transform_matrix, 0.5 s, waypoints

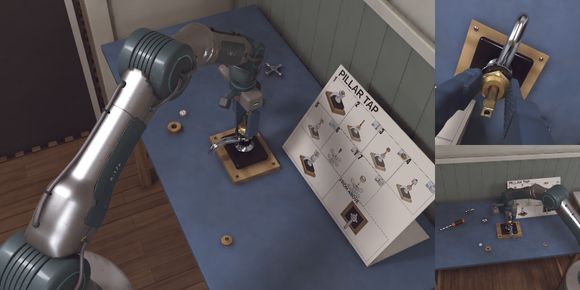R 696 157 939, 0 0 -100, 24 97 0, 36. Base. Camera -28 -489 2000, 45 46 -77, 71 -70 -1
matrix: -0.970 0.242 -0.001 0.696 0.242 0.970 0.001 0.157 0.001 0.001 -1.000 0.939; gripper: 0.036
base: 0.000 0.000 0.000

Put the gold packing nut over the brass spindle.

matrix: -0.213 0.977 0.001 0.707 0.977 0.213 0.002 0.142 0.002 0.001 -1.000 0.939; gripper: 0.026
